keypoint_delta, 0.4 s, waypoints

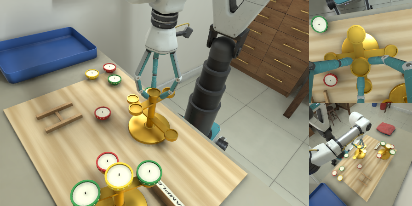R 44 407 496, 0 100 0, 6 0 -100, 37, tips 0 -25 199, 21 11 199, -21 13 199. Base. Camera 572, 7 67 74, 99 -11 0

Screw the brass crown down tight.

R500500500538499466461500535t500507498i492498498m508493498 B500500500
